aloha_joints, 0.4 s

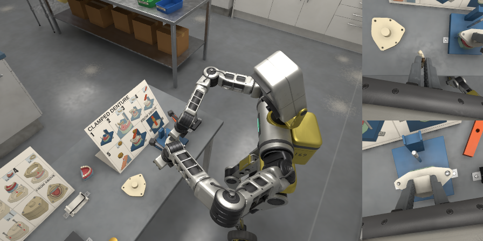R joints 92 15 -98 92 -111 87 104, 499 -41 87, 35 -17 -92, -42 -91 0, 31. L joints 124 44 -125 105 -77 51 19, 508 163 174, 35 -24 -91, -57 -82 0, 8. Torso joints 421. Base. Camera 326 665 1087, 12 -63 -77, -98 -17 -1
[2.160, 0.773, -2.185, 1.830, -1.352, 0.890, 0.339, 0.07, 1.597, 0.259, -1.718, 1.605, -1.938, 1.524, 1.817, 0.28, 0.421, 0.000, 0.000, 0.000]

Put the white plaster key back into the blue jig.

[2.158, 0.771, -2.185, 1.827, -1.351, 0.890, 0.338, 0.00, 1.586, 0.258, -1.725, 1.601, -1.949, 1.515, 1.820, 0.19, 0.421, 0.000, 0.000, 0.000]
